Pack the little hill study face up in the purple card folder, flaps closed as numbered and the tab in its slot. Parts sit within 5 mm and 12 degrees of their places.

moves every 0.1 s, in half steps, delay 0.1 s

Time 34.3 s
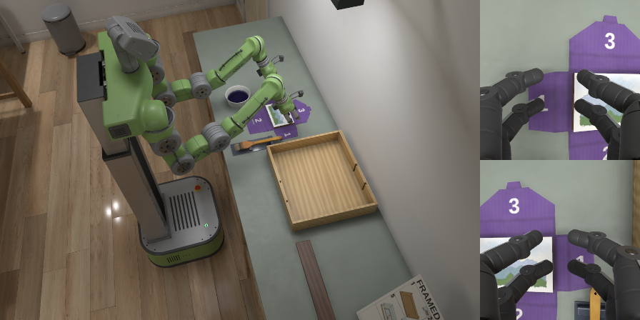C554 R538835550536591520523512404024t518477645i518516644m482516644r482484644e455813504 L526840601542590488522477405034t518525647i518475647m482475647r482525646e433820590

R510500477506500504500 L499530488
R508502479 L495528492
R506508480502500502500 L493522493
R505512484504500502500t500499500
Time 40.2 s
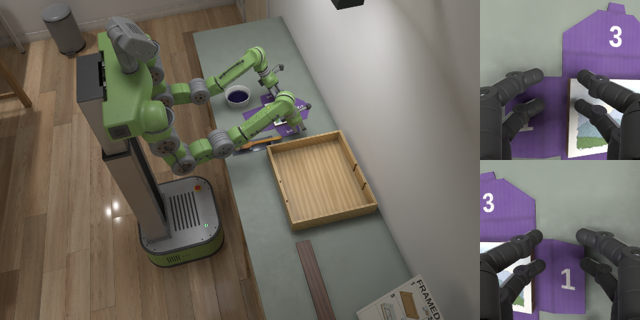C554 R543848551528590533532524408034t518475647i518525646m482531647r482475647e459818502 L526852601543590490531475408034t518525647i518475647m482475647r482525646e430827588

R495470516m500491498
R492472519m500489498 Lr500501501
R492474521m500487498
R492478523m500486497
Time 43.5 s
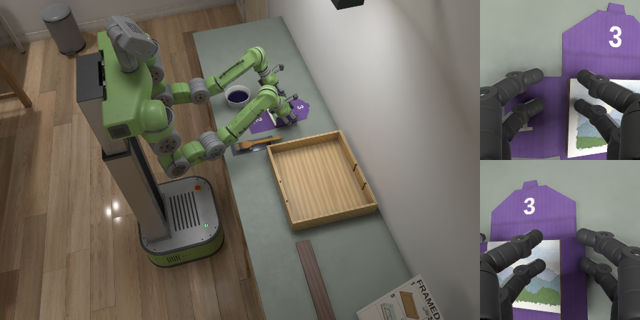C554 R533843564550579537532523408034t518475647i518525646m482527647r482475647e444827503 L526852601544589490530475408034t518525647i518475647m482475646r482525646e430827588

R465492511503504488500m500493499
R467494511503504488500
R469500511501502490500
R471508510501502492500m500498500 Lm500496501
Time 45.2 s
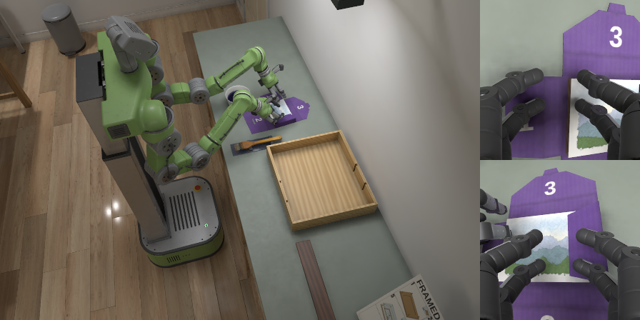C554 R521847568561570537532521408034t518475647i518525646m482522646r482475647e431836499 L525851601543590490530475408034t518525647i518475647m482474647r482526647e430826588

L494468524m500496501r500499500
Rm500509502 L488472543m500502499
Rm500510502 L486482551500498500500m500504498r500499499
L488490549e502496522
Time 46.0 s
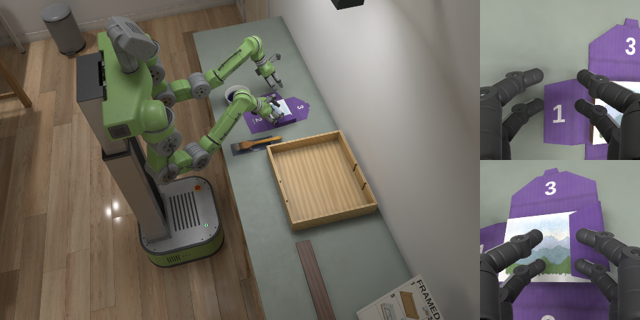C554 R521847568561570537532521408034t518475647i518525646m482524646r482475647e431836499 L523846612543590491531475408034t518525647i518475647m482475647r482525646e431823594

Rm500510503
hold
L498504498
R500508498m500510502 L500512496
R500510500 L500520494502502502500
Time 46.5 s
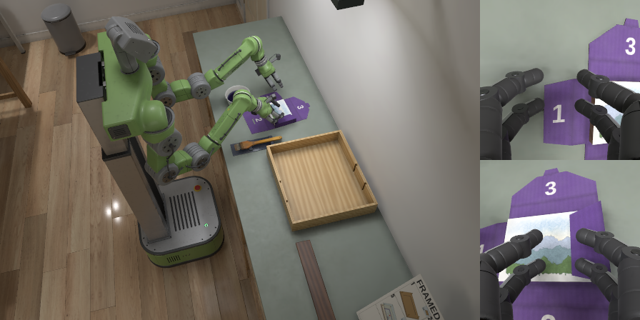C554 R521847568561570537532521408034t518475647i518525646m482525647r482475647e431836499 L522847612543590491531475408034t518525647i518475647m482475647r482525646e430824593

L500524494
R500512500 L500522494
L500520494
L500516494
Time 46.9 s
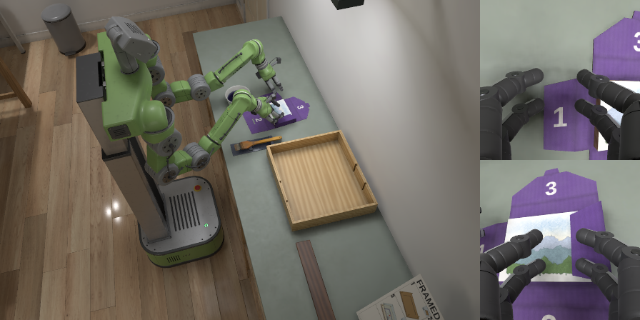C554 R521847569561570537532520407034t518475647i518525646m482525647r482475647e431836499 L523851611542590491531476408034t518525647i518475647m482475647r482525646e430826593

L503510492
L503504490
L503504488
L503500488
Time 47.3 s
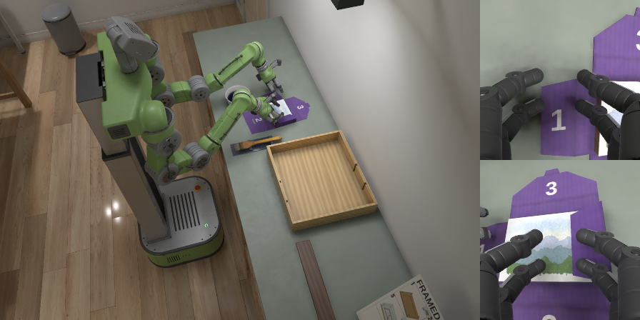C554 R521847569561570537532520407034t518475647i518525646m482526647r482475647e431836499 L523852610542590491531477408034t518525647i518475647m482475646r482525646e430826592

L503492490
L503484492
Rm500508502 L503474490m500504500
L503470488m500506499
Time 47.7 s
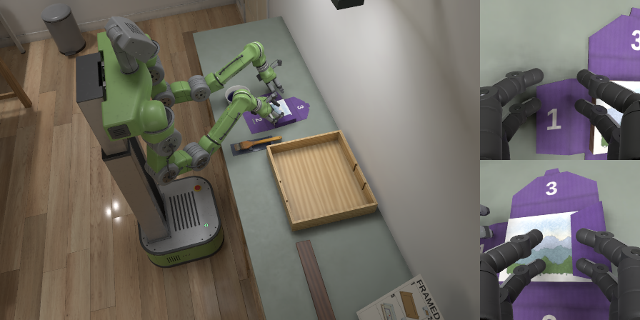C554 R521847569561570537532520407034t518475647i518525646m482526647r482475647e431836500 L524850609542590491531477408034t518525647i518475647m482470648r482525646e431825592

L503470486m500508499
L505472482m500509498
L506474478m500510498
L506474474m500512497
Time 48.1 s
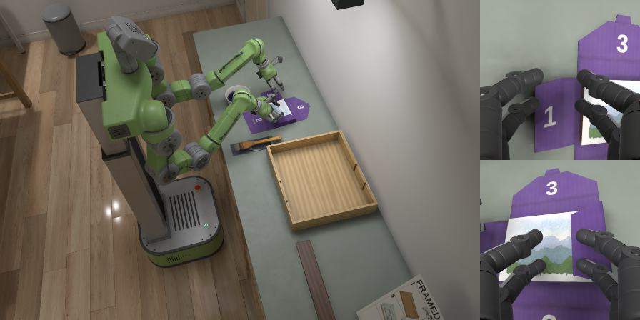C554 R521847569561570536532520407034t518475647i518525646m482526647r482475647e431836500 L524844606542590492531477408034t518525647i518475647m482468648r482525646e432821591

Rm500507502 L506480474m500514497
L505488482m500514497
Rm500507502 L498500506
Rm500507502 L492512525
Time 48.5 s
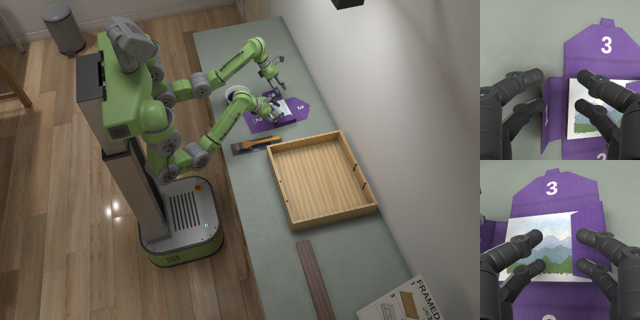C554 R521847569561570537532520407034t518475647i518525646m482525647r482475647e431836499 L525841603542590491531477408034t518525647i518475647m482479646r482525646e433820590

L489518531m500502499
L490518529m500500499
L492518525m500498500
L492520521m500496501
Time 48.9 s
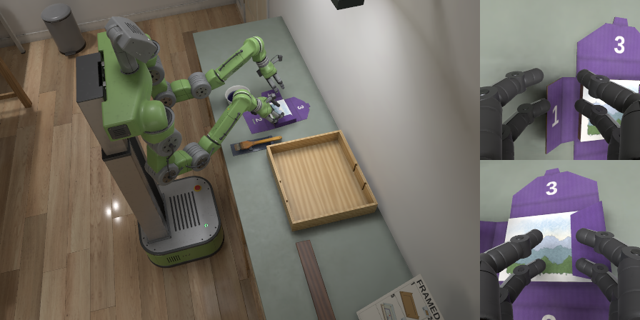C554 R521847569561570536532520407034t518475647i518525646m482525647r482475647e431836499 L523845609542590491531476408034t518525647i518475647m482482645r482525646e431822593

L495522514498500500500m500494502
L497524508496500500500
Rm500507502 L498522504494500498500
L498518502
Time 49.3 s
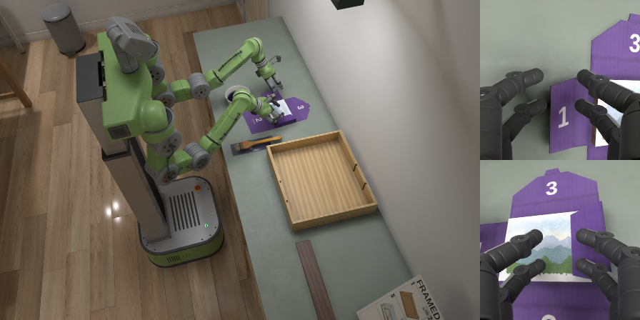C554 R521847569561570537532520407034t518475647i518525646m482525647r482475647e431836499 L522850612543590488530474409034t518525647i518475647m482476646r482525646e430824594

Lm500499500
L500502500
hold
hold
hold
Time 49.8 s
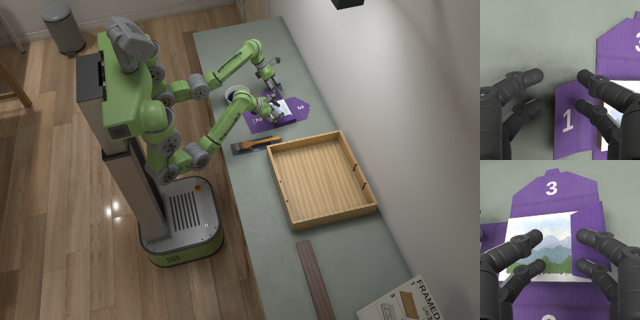C554 R521847569561570537532520407034t518475647i518525646m482525647r482475647e431836499 L522851613543589488530473409034t518525647i518475647m482475647r482525646e429825594

Rm500506502 L503500490
L506502480t500503500i500497500m500497500r500503500
L508502473
L510500471498500500500
L511496467t500504500i500496500m500496500r500504500
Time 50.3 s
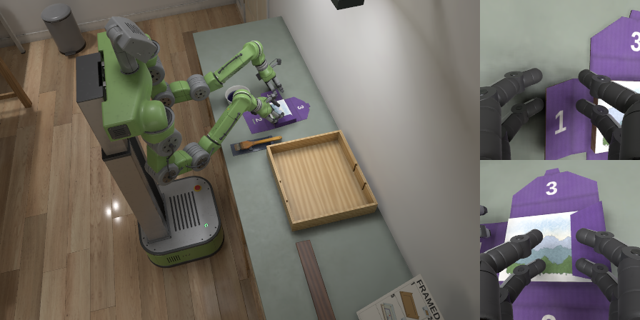C554 R521847569561570536532520407034t518475647i518525646m482525647r482475647e431836499 L524852609543589488530473409039t518527647i518473647m482473647r482528647e430825592

L511494465500500502500t500503500i500497500m500497500r500502500
L511492465t500505500i500495500m500495500r500505500
L511490461502502502500t500502500i500498500m500497500r500502500
L516484455501502506500t500506500i500494500m500494500r500506500
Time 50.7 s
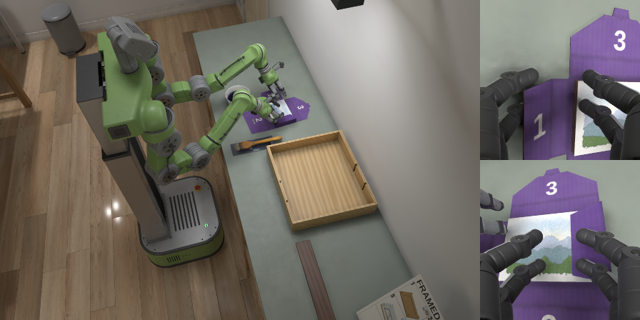C554 R521847569561570536532520407034t518475647i518525646m482525647r482475647e431836499 L526851602542590488531473409047t518532647i518469647m482467647r482531647e432824589

L520476448501504512500t500503500i500497500m500498500r500503500
L524470448503504516500t500506500i500493500m500496499r500507500
Re500502498 L526472452502504518500t500503500i500496500m500502499r500504500e555458485
Rm500505502 L528478456503504516500t500506500i500493500m500500499r500507500
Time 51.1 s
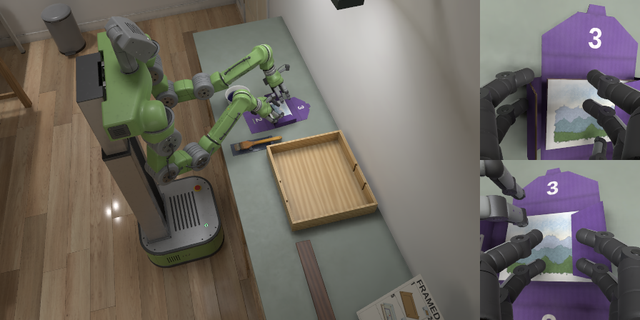C554 R521847569562570536532520407034t518475647i518525646m482526647r482475647e431836499 L531846592534593488531478407058t518537647i518463647m482456647r482537647e441815586

L530484458503502514500t500503500i500497500m500502500r500504500
L528498458501502512500t500506500i500494500m500497500r500507500
L523514462503502512500t500503500i500497500m500500501r500503500
L518524473513502513500t500507500i500493500m500495500r500506500
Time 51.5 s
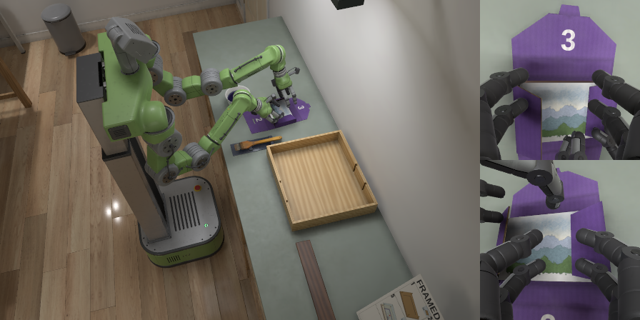C554 R521847568561570536532520407034t518475647i518525646m482525647r482475647e431836499 L537845583522597489531483406070t518543647i518457647m482454646r482543647e450807582

L513524485521500514500t500505500
L507520493519500510500
L500516498512500505500
L498516500508500501500m500499501
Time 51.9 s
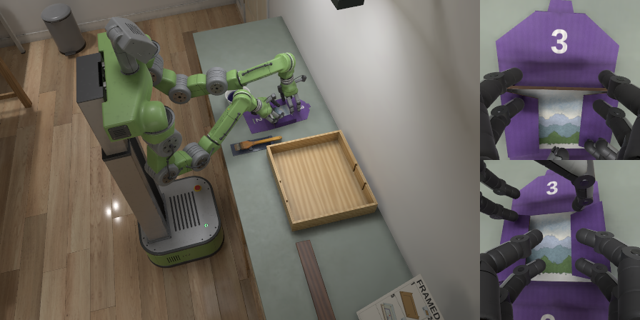C554 R521847568561570537532520407034t518475647i518525646m482524647r482475647e431836499 L539849581513599502531497405080t518548647i518452647m482451646r482547647e455804578

L500514500506500500500
Rm500507502
Lm500500501
Lr500501500
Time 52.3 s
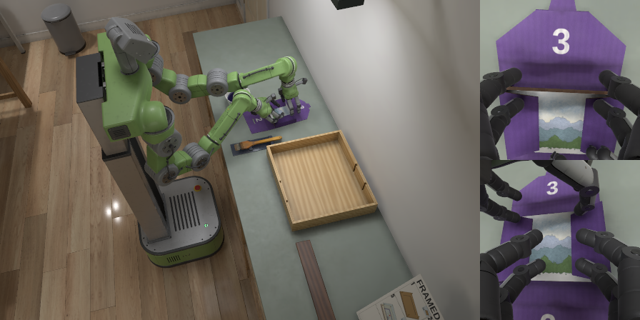C554 R521847568562570537532520407034t518475647i518525646m482525647r482475647e431836499 L539850581513599505532501405080t518548647i518452647m482451646r482547647e456804577

hold
R500510500
R500504500 L500510502r500501500
R498494500 L500514502
R489484489 Lm500500501r500501500
R480474476502504502500t500497500i500503500m500508500r500497500 Lm500500501
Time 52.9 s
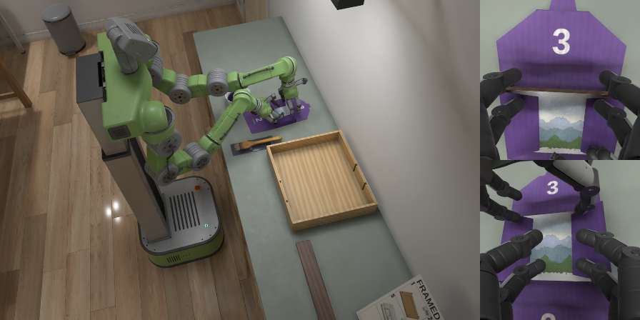C554 R521846568561570537532520408034t518475647i518525646m482528648r482475647e430836499 L539850581513599505532501405080t518548647i518452647m482452646r482548646e456804577

R471470467507516509500t500492500i500509500m500506499r500492500
R467470467512528519500t500488500i500513500m500507498r500487500
R466478473518540530500t500490500 Lm500501501
R470486477521550536500
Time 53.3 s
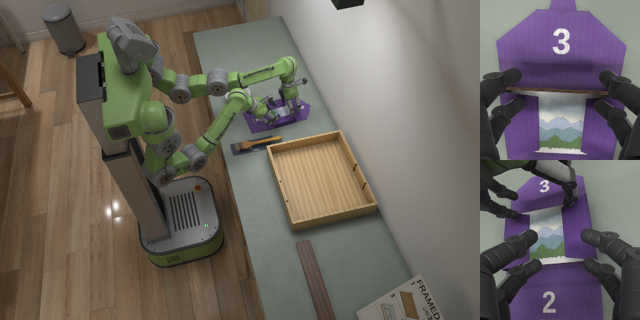C554 R515840561559574533517529406052t518466647i518534646m482536647r482466647e428834497 L539850581512599505532501405080t518548647i518452647m482451646r482548646e456804577

R474490480521554538500 Lr500501501
R474490480521554538500
R474490480523554538500
R471494484523554538500
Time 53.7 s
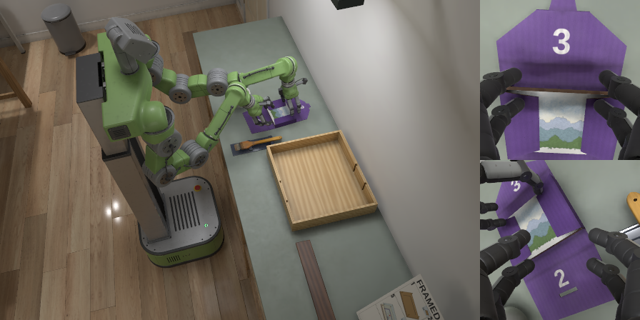C554 R508839556549584524472542414060t518462647i518538646m482538647r482462647e431829499 L539850581512599505532501405080t518548647i518452647m482452646r482548647e456804577

R469502491521554538500
R468510501521552538500
R465520511523554538500
R462526517523552536500
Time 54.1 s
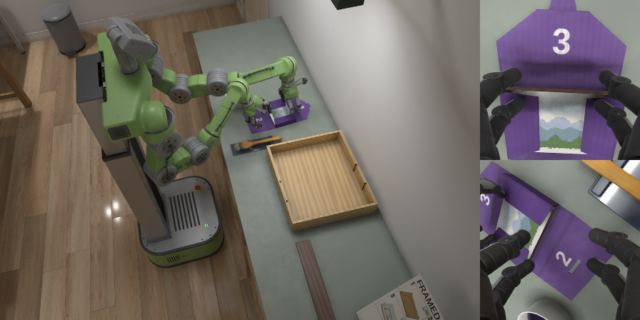C554 R501840555534591523431540440060t518462647i518538646m482538646r482462647e433827500 L539850581512599505532501405080t518548647i518452647m482452646r482548647e456804577

R462528519521550536500
R466524517517544532500
R479514510510528519500
Lm500501501r500502500
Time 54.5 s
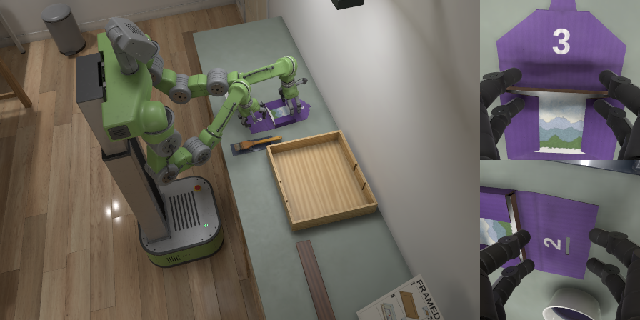C554 R494845558520594526407527473060t518462647i518538646m482538646r482462647e433829501 L539850581512599505532501405080t518548647i518452647m482452646r482548647e456804577

R500502502502500502500
hold
R500500500
R500502500
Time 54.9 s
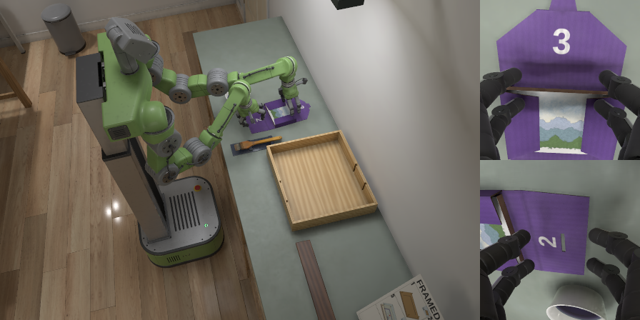C554 R493845559519594527407525475060t518462647i518538646m482538646r482462647e433830501 L539850581512599505532501405080t518548647i518452647m482452646r482548647e456804577

R502510500
R504518500
R504524502500502500500
R504524502
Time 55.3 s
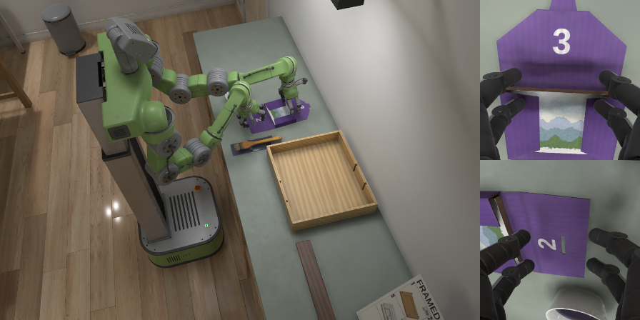C554 R494848559519594527406525475060t518462647i518538646m482538646r482462647e433832501 L539850581512599505532501405080t518548647i518452647m482452646r482548647e456804577

R504522502
R504518500 Lm500501502
R506510502
R510504503
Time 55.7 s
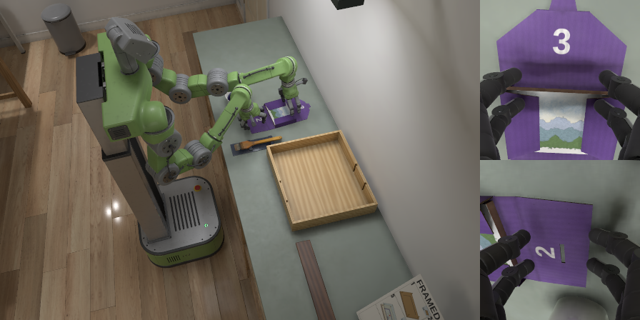C554 R494852559519594527406525476060t518462647i518538646m482538646r482462647e433834500 L539850581512599505532501405080t518548647i518452647m482452647r482548647e456804577

R512502503 Lm500501501r500501500
R510500503
R508492503
R506482502i500497501
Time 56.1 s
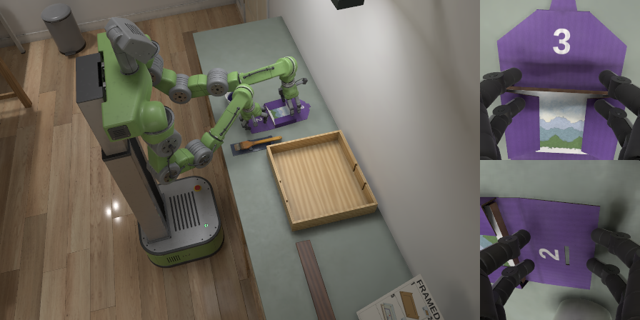C554 R496852560518595527406525476063t518462647i518541646m482538646r482462647e435833501 L539850581512599505532501405080t518548647i518452647m482452647r482549647e456804577

R506470502i500495500
R508462503i500493500
R512460503i500492500 Lm500501500r500500501
R516458505i500491500
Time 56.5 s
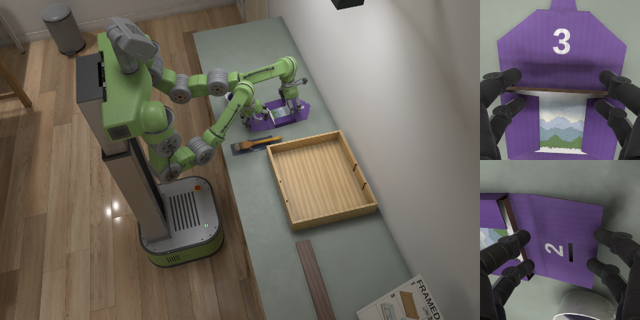C554 R498846560518595527406525476065t518462647i518543647m482538646r482462647e437828503 L539850581512599505532501405080t518548647i518452647m482452647r482548646e456804577

R517460507i500489499
R521462508i500488499
R520470506i500486499
R520478506i500485499
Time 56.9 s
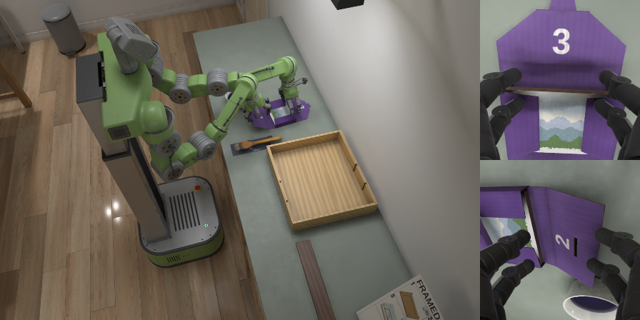C554 R501838561518595527406525476066t518462647i518544647m482538646r482462647e441822506 L539850581513599505531500405080t518548647i518452647m482452646r482548647e456804577

R518482505i500484499
R514486505i500484498
R492506497i500485498
R471526492 Lr500500499
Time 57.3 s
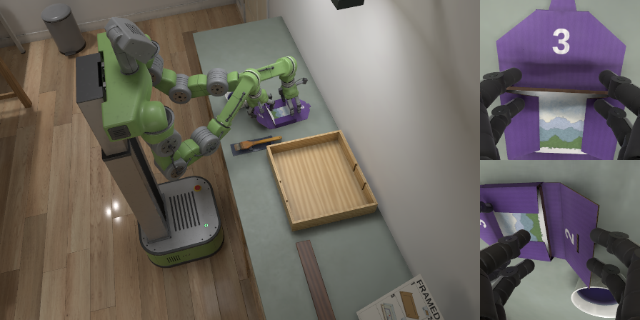C554 R504834562518595527406525476058t518462647i518536646m482538646r482462647e442820507 L539850581513599505532500405080t518548647i518452647m482452646r482548647e456804577

R461534489496500496500i500492499
R463534491493500493500i500495500
R466530493493500491500i500498500
R468528495493500491500i500507501e461518485 Lr500500501
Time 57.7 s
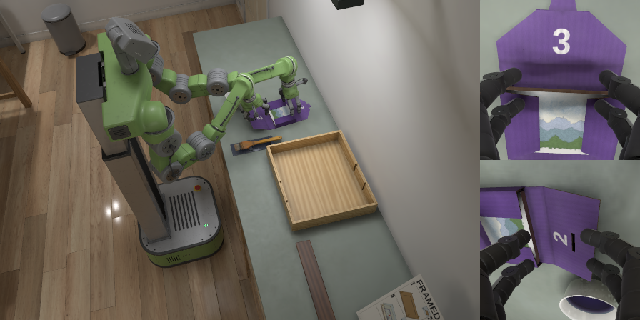C554 R496841560521595524407527476050t518462647i518528645m482538646r482462647e435827503 L539850581512599505532501405080t518548647i518452647m482452646r482548646e456804577

R474524496496500482500i500509501
R482520497498500472500i500508501 Lm500502502r500499501
R486520497499502468500
R490518499499502466500i500503500
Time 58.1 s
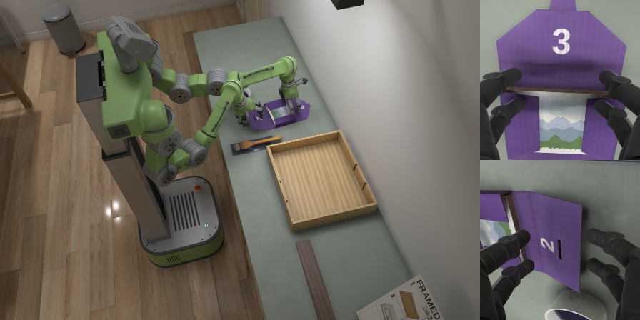C554 R492846559536591522412541475058t518462647i518536646m482538646r482462647e426834498 L539850581513599505532501405080t518548647i518452647m482452646r482548646e456804577

R490518499499500466500
R490516499501500468500i500501500
R492510499502500480500
R496504500501500492500 Lm500501501
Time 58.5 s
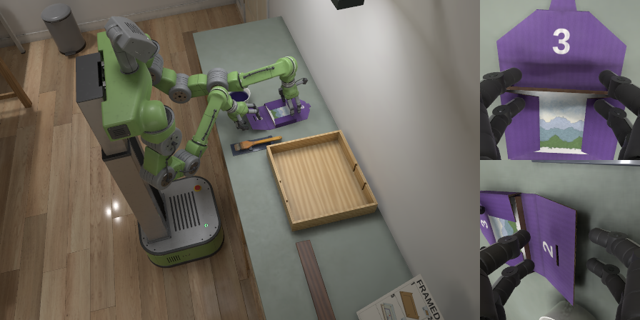C554 R491849558556580522424560476060t518462647i518538646m482538646r482462647e418842493 L539850581513599505532501405080t518548647i518452647m482452647r482548647e456804577

hold
hold
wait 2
R502500502 Lm500501500
hold
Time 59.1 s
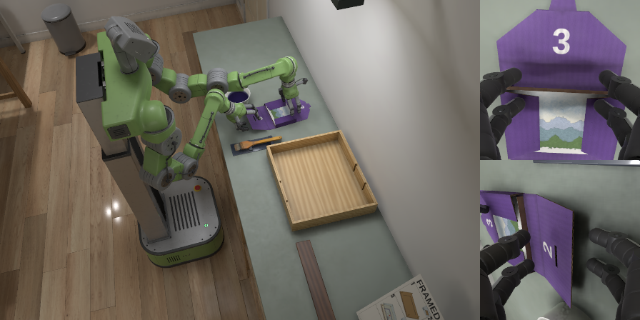C554 R490849558558579522425561476060t518462647i518538646m482538646r482462647e418842492 L539850581513599505532501405080t518548647i518452647m482452647r482548647e456804577

hold
hold
R518500505500500498500
R535500509500500496500
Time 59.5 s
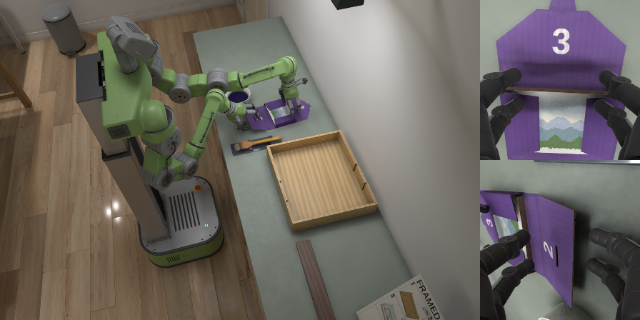C554 R491849559558579522425562476060t518462647i518538646m482538646r482462647e419842493 L539850581513599505532501405080t518548647i518452647m482452646r482548647e456804577

R549500514502500494500
R553500514503500492500
R553498514503500492500
R551498514502500494500 Lm500502501
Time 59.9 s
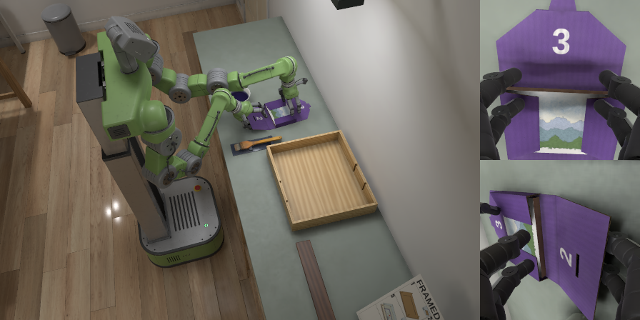C554 R501849562561576523428565477060t518462647i518538646m482538646r482462647e423842497 L539850581513599505532500405080t518548647i518452647m482452646r482548647e456804577

R539494511502500496500
R526486506
R518482498
R517478491 Lm500502502
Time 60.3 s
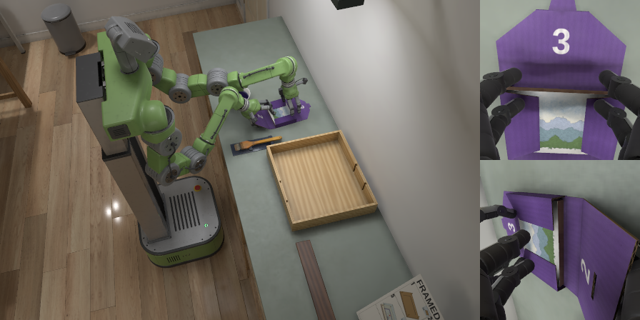C554 R509847564562575524429567478062t518462647i518540647m482540646r482462647e427841500 L539850581513599505532500405080t518548647i518452647m482452646r482548647e456804577

R517478487i500498500m500497500
R517476485i500497500
R521474484502504500500m500496500 Lm500500501
R530474482506508500500i500497500m500495500 L494514500
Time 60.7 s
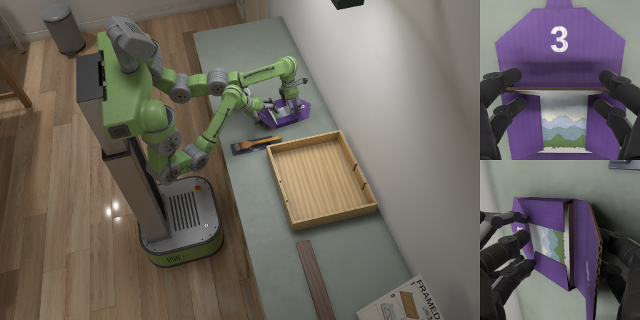C554 R513842561563574523429567479061t518462647i518539647m482541647r482462647e430839501 L539850581513599506531501405080t518548647i518452647m482453647r482547647e456804577

R534474483508510503500 Lm500499501
R534474483508510503500m500494500
R533476485510512501500i500500499
R531480489514512497500i500501500m500494500 Lm500498501r500501500
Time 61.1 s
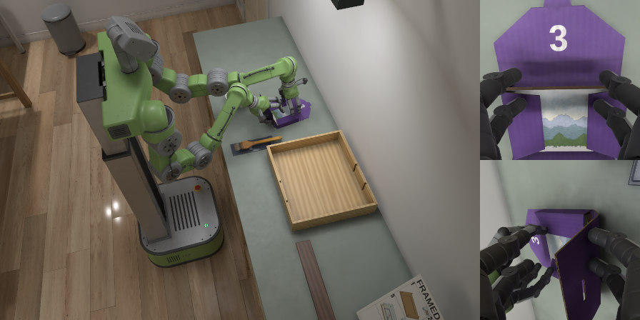C554 R520837558563574523426566487059t518462647i518537647m482540647r482462647e435837502 L539850581513599506531501405080t518548647i518452647m482454647r482547647e456804577

R531484491514514497500
R531486493514514497500
R533506491516516497500 Lm500497500
R531524491518516496500m500497499
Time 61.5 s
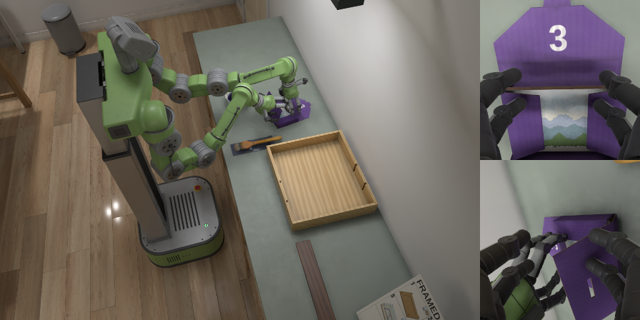C554 R528835556566570525427568504060t518462647i518538647m482536647r482462647e438837502 L539850581513599506531501405080t518548647i518452647m482453647r482547647e456804577

R521532494512512495500
R508526497506506497500 Lm500497501r500502500
R504522498504504498500m500502500 L496506502m500497501
R502522498504502498500 L498500504
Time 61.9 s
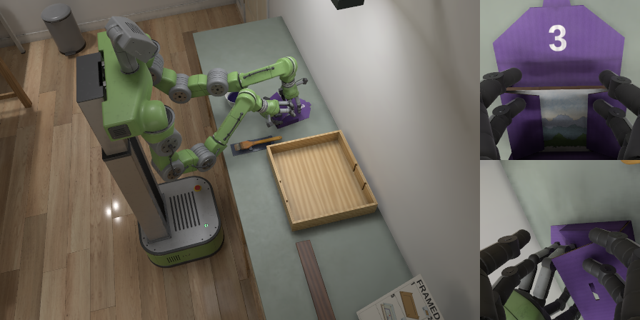C554 R531839555569567526428569512060t518462647i518538647m482532645r482462647e436841501 L539850581513599505531501405080t518548647i518452647m482453646r482547647e456804577

R500522498m500505501 L507492507
R500522498m500508502 L519486510498500496500t500497500i500503500m500501500r500498500
R498522498m500510502e498502498 L533480511503500486500t500492500i500508500m500509500r500492500e514502503
R496518500m500510502 L541482511506500476500t500489500i500512500m500511500r500488500
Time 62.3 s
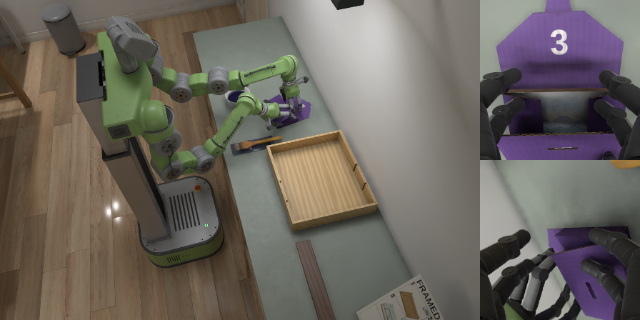C554 R531843554570567526429569514059t518462647i518537647m482532646r482462647e435842499 L542848582514599505531500405077t518547647i518453647m482452647r482548647e458802578

Rm500510502 L545484512509502469500t500490500i500512500m500511500r500488500
R496510502i500503500m500511501 L545488512511502465500t500489500i500512500m500512500r500488500
Ri500504500m500511501 L549494512511502463500i500507500m500508500r500492500
Rm500511501 L551500514509500465500t500496499i500506499m500507499r500494499
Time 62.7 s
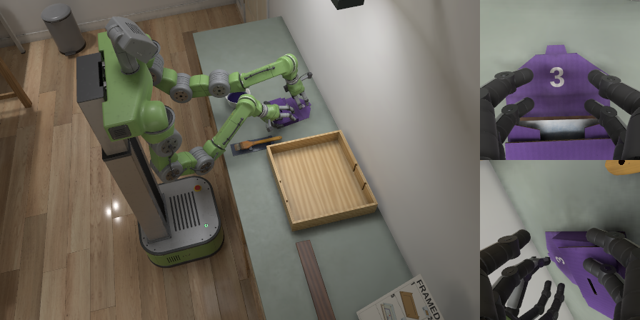C554 R531844554570567526429569514058t518462647i518536646m482535647r482462647e434843499 L554845585538592512530500405047t518532647i518468647m482468647r482532647e456809577

Ri500504500m500512501 L545510514506500476500t500498500i500502500m500502500r500498500
Ri500504500 L535518511t500499500m500502500r500499500
Rm500513500 L520512506502500496500t500495499i500506499m500507498r500494499
L506504502t500498500i500502500m500503500r500498500
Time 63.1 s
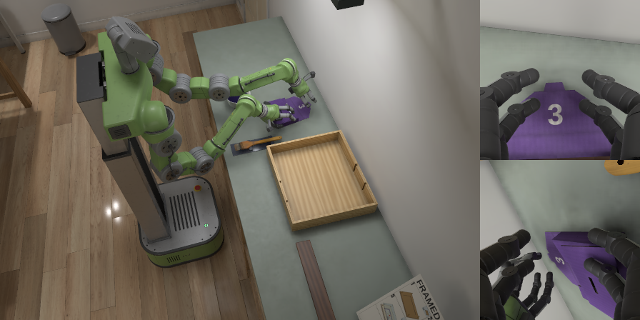C554 R531844554570566526429569514060t518462647i518538646m482535647r482462647e434843499 L562847588547587515530500405043t518530646i518471647m482470647r482530646e457811577

Rm500514500 Lt500498500i500503500m500503500r500497500
Ri500503501 Lt500495500i500507499m500507499r500493499
Rm500514500 Lt500500501i500500501m500499500r500500501
Rm500514500 Li500498500
